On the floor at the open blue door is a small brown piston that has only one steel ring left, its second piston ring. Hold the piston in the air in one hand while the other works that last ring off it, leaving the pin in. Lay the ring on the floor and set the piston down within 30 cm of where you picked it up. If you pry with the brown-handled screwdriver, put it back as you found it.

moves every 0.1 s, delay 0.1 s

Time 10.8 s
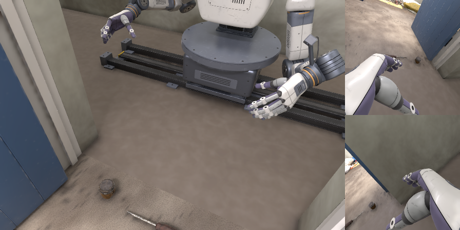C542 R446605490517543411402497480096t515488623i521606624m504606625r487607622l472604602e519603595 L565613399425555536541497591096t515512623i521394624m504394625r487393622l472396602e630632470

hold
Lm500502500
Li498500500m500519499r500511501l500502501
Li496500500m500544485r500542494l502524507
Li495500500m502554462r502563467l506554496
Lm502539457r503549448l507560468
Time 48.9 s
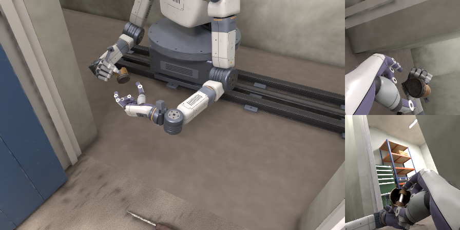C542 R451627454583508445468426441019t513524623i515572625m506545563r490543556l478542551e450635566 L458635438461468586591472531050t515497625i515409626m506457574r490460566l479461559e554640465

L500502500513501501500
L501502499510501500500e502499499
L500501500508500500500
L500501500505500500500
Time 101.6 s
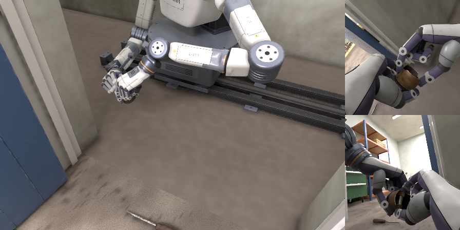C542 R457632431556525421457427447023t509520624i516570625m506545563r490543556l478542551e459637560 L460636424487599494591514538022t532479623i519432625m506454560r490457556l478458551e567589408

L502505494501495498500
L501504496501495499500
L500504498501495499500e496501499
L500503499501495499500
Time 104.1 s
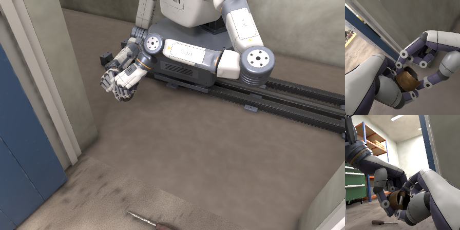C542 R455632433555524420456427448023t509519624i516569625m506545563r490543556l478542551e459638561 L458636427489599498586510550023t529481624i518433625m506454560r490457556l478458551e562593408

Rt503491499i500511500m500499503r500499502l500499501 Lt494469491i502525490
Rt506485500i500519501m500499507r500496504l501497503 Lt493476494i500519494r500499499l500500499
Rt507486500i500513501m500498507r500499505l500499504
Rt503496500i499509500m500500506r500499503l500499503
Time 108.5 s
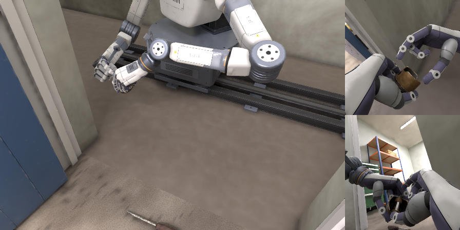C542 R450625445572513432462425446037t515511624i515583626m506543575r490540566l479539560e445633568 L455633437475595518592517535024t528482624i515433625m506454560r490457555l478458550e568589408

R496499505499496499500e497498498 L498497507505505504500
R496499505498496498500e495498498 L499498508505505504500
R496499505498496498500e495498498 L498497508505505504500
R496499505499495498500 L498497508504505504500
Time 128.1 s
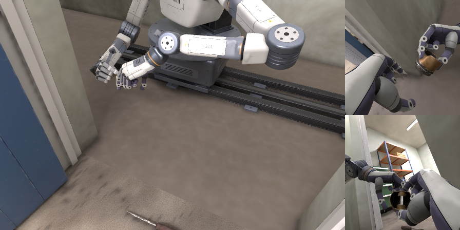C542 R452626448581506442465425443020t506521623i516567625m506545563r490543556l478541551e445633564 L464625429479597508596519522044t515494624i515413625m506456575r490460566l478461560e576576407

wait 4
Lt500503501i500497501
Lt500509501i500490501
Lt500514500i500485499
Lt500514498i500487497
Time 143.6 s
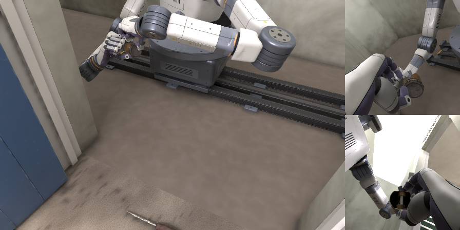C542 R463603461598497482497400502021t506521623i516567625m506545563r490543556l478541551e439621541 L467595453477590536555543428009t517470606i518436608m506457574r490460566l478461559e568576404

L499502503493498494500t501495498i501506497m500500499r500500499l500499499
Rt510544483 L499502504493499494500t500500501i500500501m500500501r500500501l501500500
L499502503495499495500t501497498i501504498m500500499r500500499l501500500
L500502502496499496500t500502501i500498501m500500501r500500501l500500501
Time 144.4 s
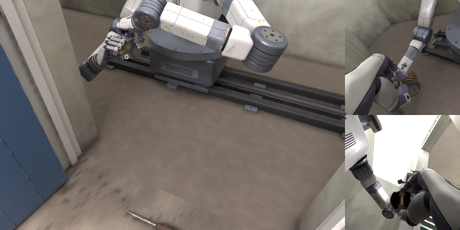C542 R463603461598497482497400502020t503521623i516567625m506545563r490543556l478541551e439621541 L467597455487596524562527426003t518467606i519439607m506457574r490460566l478461560e562576402

hold
hold
L500501500
L500502501499500500500
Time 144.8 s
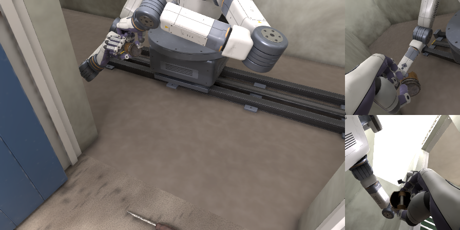C542 R463603461598497482497400502020t504521623i516567625m506545563r490543556l478541551e439621541 L467597455487596524562527426004t518467606i518439607m506457574r490460566l478461560e562576402

L500503501
L500503501
L500503500
L500503500
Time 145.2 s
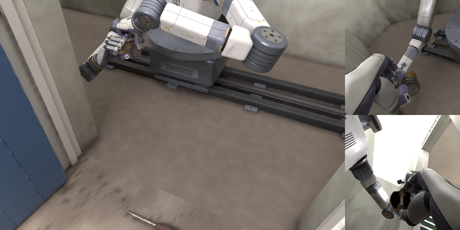C542 R463603461598497482497400502020t505521623i516568625m506545563r490543556l478541551e439621541 L467598455487596523562526426004t518467606i518439607m506457574r490460566l478461560e562576402

L500503499
L500503499
L501503500
L501504500
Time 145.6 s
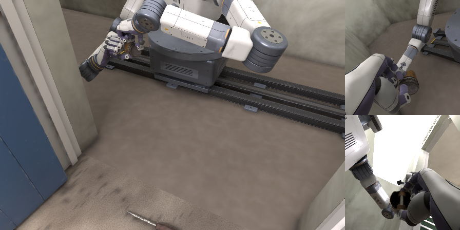C542 R463603461598497482497400502020t505521623i516567625m506545563r490543556l478541551e439621541 L467599455487596523562526426004t518467606i518439607m506457574r490460566l478461560e562576402

Li499500501
R500500500 L500499500
R500499500 Li499499501
hold
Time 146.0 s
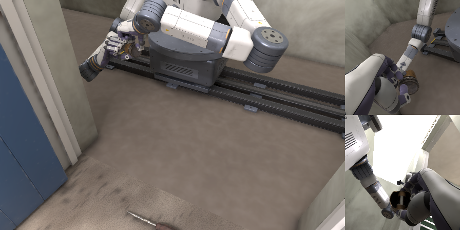C542 R463604461598497482497400502020t506521623i516567625m506545563r490543556l478541551e439621541 L467599455487596523562526426004t518467606i518439607m506457574r490460566l478461560e562576402

hold
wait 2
L500502500i500500501
L500504500
L500505500
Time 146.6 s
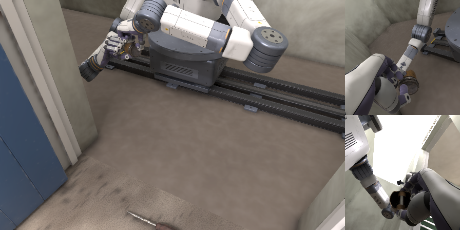C542 R463603461598497482497400502020t506521623i516567625m506545563r490543556l478541551e439621541 L467599455487596523562526426004t518467606i518439607m506457574r490460566l478461560e562576402

L500506500i499499501
Rt512544483i506461481
Li499499502
hold
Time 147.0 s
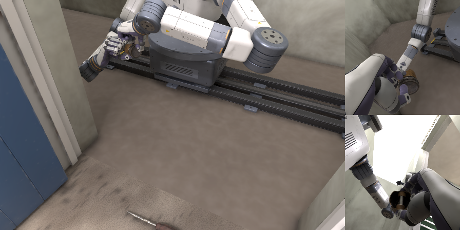C542 R463604461598497482497400501021t508520623i516567625m506545563r490543556l478541551e439621541 L467600455487596524561527426004t518467606i518439607m506457574r490460566l478461560e562577403

hold
Lt499495500i500504501
hold
Rt508545482 Lt500496500i501504501
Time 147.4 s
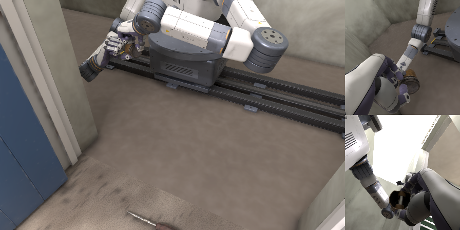C542 R463604461598497482497400501021t509520624i516567625m506545563r490543556l478541551e439621541 L467600455487596524561527426001t517465606i518441607m506457574r490460566l478461560e562577403

Li500499500
Lt500502499i500501499
Lt501495496i501509496m500500498r500500498l501500498
Lt502486491i503516492m500500497r500500497l501500497
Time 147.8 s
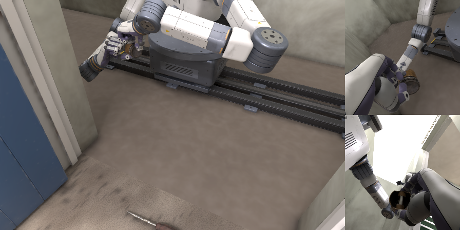C542 R463604460598497482497400502021t508520623i516567625m506545563r490543556l478541551e439621541 L467600455487596524562527426000t517463606i518441606m506457574r490460566l478461560e562577403

Rt508544483 Lt503480487i504519489m500500497r500500497
Li503514492m500500497r500500497l501500497
Lt503482489i503515491m500500497r500500497
Li504516490m500500497r500500497l501500498
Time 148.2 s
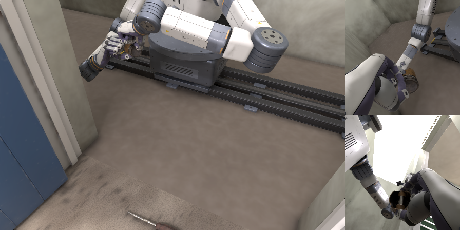C542 R463604461598497482497400502021t507520623i516567625m506545563r490543556l478541551e439621541 L467600455487596523562526426000t518459603i520448604m506457570r490460562l479461556e562577403

Lt500501502i500499503m500500504r500500504l500500504
Lt501492497i501506498m500500503r500499503l500500503
Lt503484490i503513492m500499500r500499499l500499500
Lt503480486i503517488m500500497r500500497l500500497
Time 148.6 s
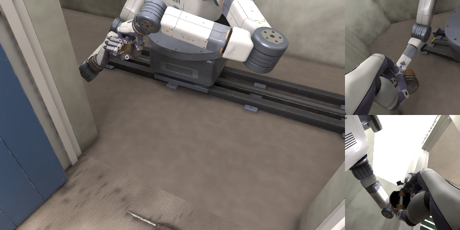C542 R463604461598497482497400501021t507520623i516567625m506545563r490543556l478541551e439621541 L467600455487596523562526426000t518459604i520448605m506457572r490460564l479461558e562577403

Li504517488m500500497r500500497l500500498
Lt503480486i504518488m500500497r500500497l500500498
Rt508544483 Lm500500497l501499498
Lm500500497r500500497l501499498
Lt503479485i504518487m500500497l500499498
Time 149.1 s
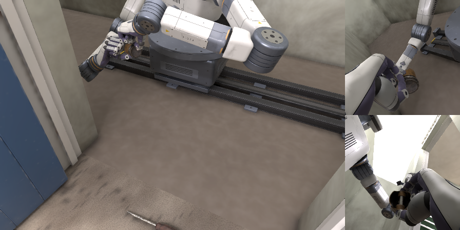C542 R463604461598497482498400501021t507520623i516567625m506545563r490543556l478541551e439621541 L467600455487596523562526426000t518459605i520449606m507456567r490460560l479460554e562576403

Lr499499498
L500503501m500499498l500499498
L500500501r500499499l500499499
L500497502m500499499r500499499l500499499
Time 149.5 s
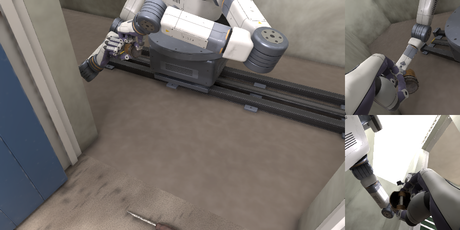C542 R463604461598497482498400501021t506520623i516567625m506545563r490543556l478541551e439621541 L467600455487596523562526426000t518459605i520449606m507456564r490459557l479459552e562576403

L500495502
L500495502t503480487i504517488r500499499
Lt503482488i504516489r500499500
Lt503481487
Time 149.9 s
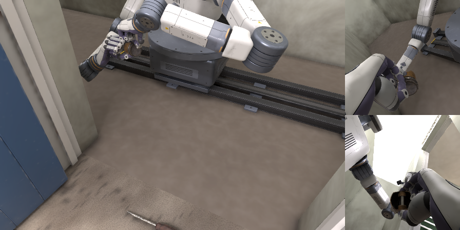C542 R463603461598497482497400502019t501522622i517567625m506545563r490543556l478541551e439621541 L467598455487596523562526426000t518458605i519449606m507455563r490458556l478458551e562576402

Rt516542484 Lt503483488i504515489m500500501l500500501
Lt502485491i503513492r500500501l500501501
Lt502488493i502510494m500500502r500501502l501501502
R500500500500500500500 L500500500t502489494i502509495m500500502
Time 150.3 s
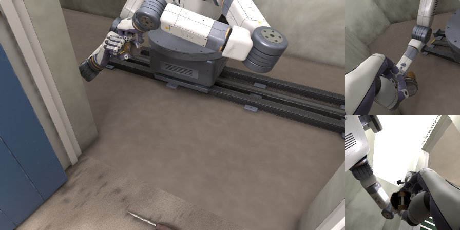C542 R463603461598497482497400502019t501522622i517567625m506545563r490543556l478541551e439621541 L467598455487596523562526426000t518459606i519449607m507455564r490457557l478458552e562576402

Rt516543484 L500500500499500502500t501492495i501506496m500500502r500501502
L500500501497500504500t500500498i500498499m500500502r500501504l500500503
L501500501496501505500t500508501i499490501m500502505l500501504
Rt516543483 L501500501496501506500t500510502i499489501m500501504l500501503
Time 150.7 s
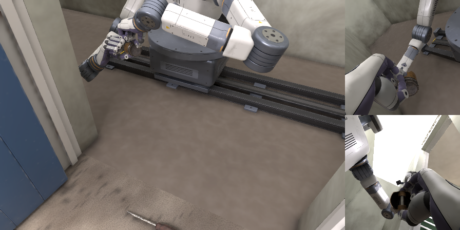C542 R463603461598497482497400502020t503521622i517567625m506545563r490543556l478541551e439621541 L467598455485596522561526425000t517459606i519448607m507455566r490459560l479459554e563576402

L501500501496501506500t500508501r500500502
L500500501496500506500m499500505r500500502l500500502
L500500501497500504500t500501499r500500502
Lm500500503r500500502
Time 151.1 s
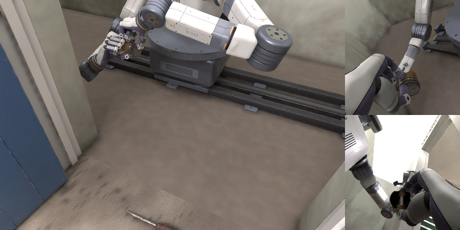C542 R463603461598497482497400502020t506521623i517567625m506545563r490543556l478541551e439621541 L467598456477596516558527423006t517468607i518438608m506457571r490459563l478460557e565575403

Lr500500502l500500501
Lt500499500
Li500501500
Ll501501501
L500501499r500501500
L501503498
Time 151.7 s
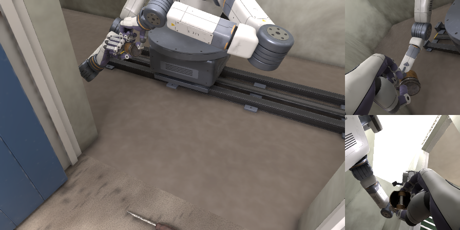C542 R463603461598497482497400502020t506521623i517567625m506545563r490543556l478541551e439621541 L467598456475596515557527423005t517468606i518438608m506457574r490459566l479461560e566575403

L501505499
L500505499
L499505499
L500505499
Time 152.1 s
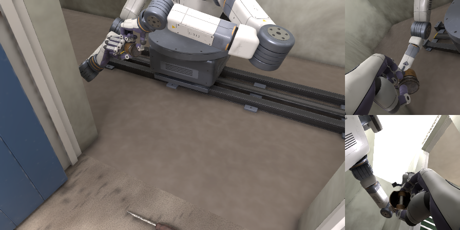C542 R463603461598497482497400502021t507520623i516567625m506545563r490543556l478541551e439621541 L467599455475596515557527423005t517467606i518438608m506457574r490460566l479461560e566575403

L500505500i499501500
hold
hold
L501503498
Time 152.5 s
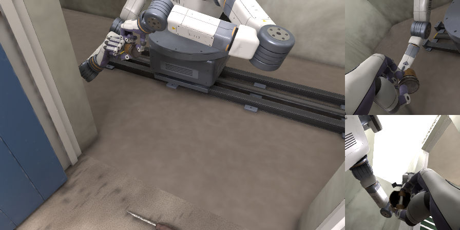C542 R463604461598497482497400502021t508520623i516567625m506545563r490543556l478541551e439621541 L467600455475596515557527423005t517467606i518438607m506457574r490460566l479461560e567575403

L502504497i500501501
Li500502501
hold
Rt508545482i506462481
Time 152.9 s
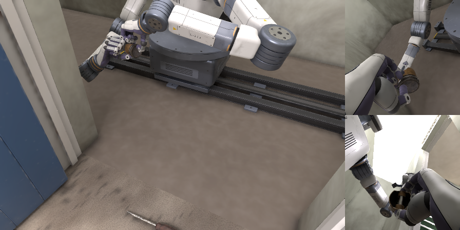C542 R463604461598497482497400502021t509519624i516567625m506545563r490543556l478541551e439621541 L467600455475596515557527423005t517467606i518437608m506457574r490460566l479461560e567575403

hold
Li500503500
L501504498
L502505496
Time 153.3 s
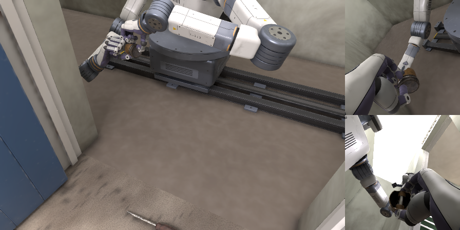C542 R463604460598497482497400502021t509520623i516567625m506545563r490543556l478541551e439621541 L467600455475596515557527423005t517467606i518437608m506457574r490460566l479461560e567575403

Rt507545482 Li500504500
hold
hold
L502505495i500506500
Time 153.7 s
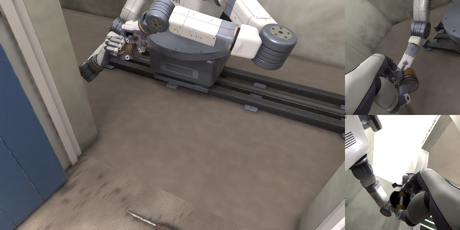C542 R463604460598497482498400501021t507519623i516567625m506545563r490543556l478541551e439621541 L468600454475596516557527423006t517467606i518436608m506457574r490460566l479461560e568575404

L503506494
L503506494i501507499
Li501508498
L501505497i501509498
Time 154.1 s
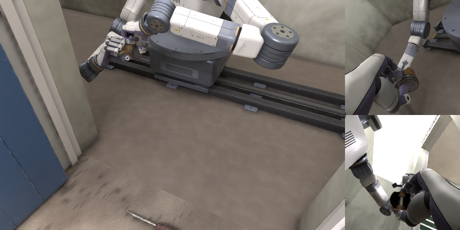C542 R463604460598498482498400501022t506519623i515566625m506545563r490543556l478541551e439621541 L468600453475596516557528423007t517468606i517435610m506457574r490460566l479461560e569574404

Li501510497
Li501511497
L501505496i502511496
L503506494i502512496
L504507493
Rt512546483i507462480 Li502513495
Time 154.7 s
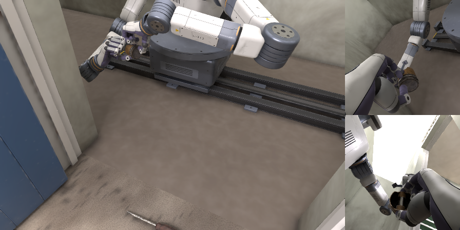C542 R463604460598498482498400500022t506519623i515566625m506545563r490543556l478541551e439621541 L469601453475596516557528423007t517467606i517435609m506457574r490460566l479461560e569574404

Li502514494
Li502515494
Li503516493
hold
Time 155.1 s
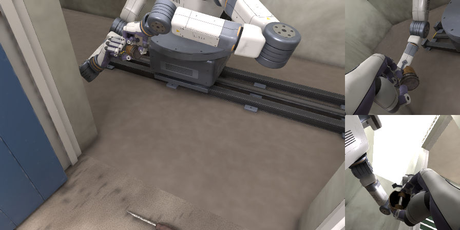C542 R464604460598498482498400500023t512518624i515566625m506545563r490543556l478541551e439621541 L469601453475596516557528423007t517468606i517435609m506457574r490460566l479461560e570574404

L503505493i503517492
L504506492
L503506492i503518491
Rt507547482
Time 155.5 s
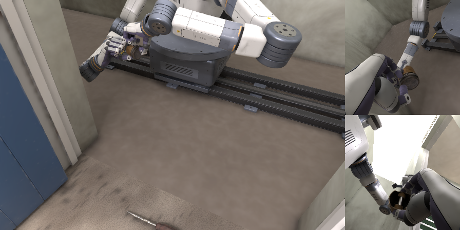C542 R464604459598498482498400500023t513517624i515566625m506545563r490543556l478541551e439621541 L470601452475596516557528423007t517467606i517434609m506457574r490460566l479461560e571573404

Li504519490
L502505494i504519490
Rt507547481i508460479 Li502512493
Ri504479488 Li499499502
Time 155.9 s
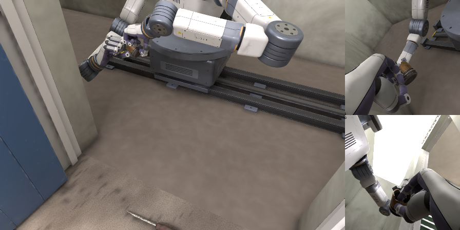C542 R463603461598497482498400501002t515530623i518548619m506545563r490543556l478541551e439621541 L470602450475596515557527423000t517467606i521452600m506457574r490460566l479461560e572573404

Rt505537482 Li498495504
Li498492505
Li497490505
Li497489506
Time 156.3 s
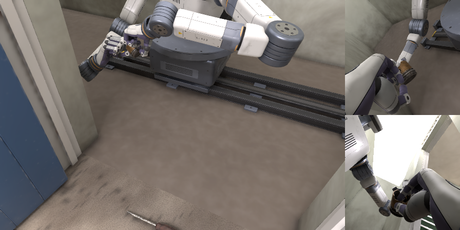C542 R462603461598497482497400502001t515531623i518548620m506545563r490543556l478541551e439621541 L470602450475596515557527423000t517467606i520449603m506457574r490460566l479461560e572573404

Li497490505
L500501501i497489506
L500500500i497489506
Rt504534483i505477485 L500499501i497488506
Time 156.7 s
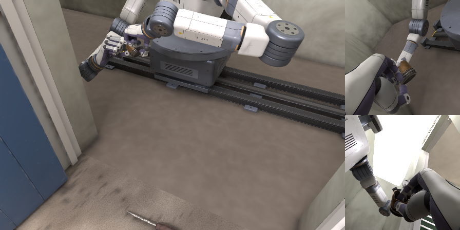C542 R462603461598497482497400502000t516532622i518549621m506545563r490543556l478541551e439621541 L470602450475596515557527423002t517467606i519444605m506457574r490460566l479461560e572573404

L500500501i497487506
Li497487506
Li496487506
Li496487506
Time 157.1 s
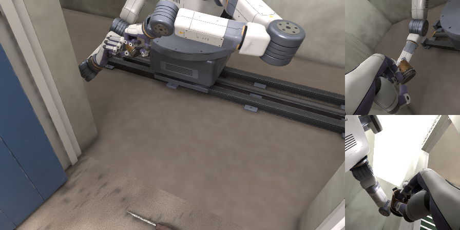C542 R462603461598497482497400502000t516532622i518549621m506545563r490543556l478541551e439621541 L471602449475596515557527423003t517467606i518442606m506457574r490460566l479461560e573572405

L499501502500500500500i496486506
L499500502
L499500502i496486505
L499500502
Li497486505
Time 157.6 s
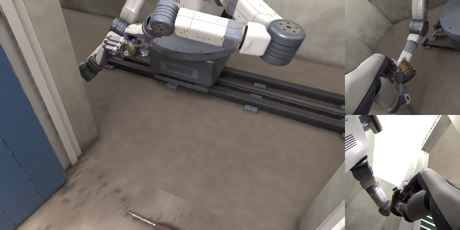C542 R462603461598497482497400502000t516532622i518549621m506545563r490543556l478541551e439621541 L471601449475596515557527423004t517467606i518440607m506457574r490460566l479461560e573572405

hold
hold
L500499502
L500498501
